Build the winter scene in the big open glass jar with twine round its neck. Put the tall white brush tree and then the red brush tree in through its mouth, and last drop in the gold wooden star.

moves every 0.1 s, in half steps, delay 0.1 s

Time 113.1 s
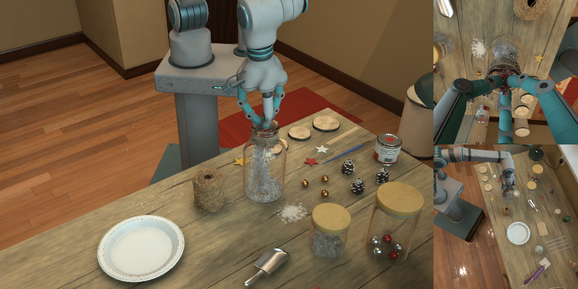C537 R525664492507600504485497599012t500484678i513507679m487508678e493572590

hold
hold
hold
hold
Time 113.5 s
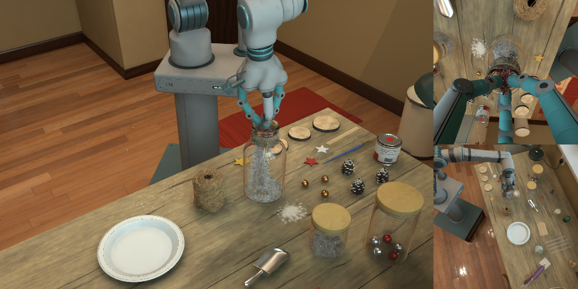C537 R525664492507600504485497599012t500484678i513507679m487508678e493572590

hold
hold
hold
hold
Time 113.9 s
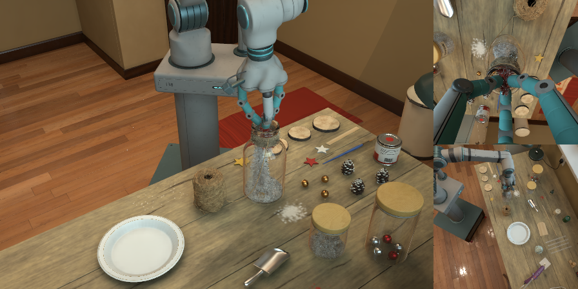C537 R525664492507600504485497599012t500484678i513507679m487508678e493572590

hold
hold
hold
hold
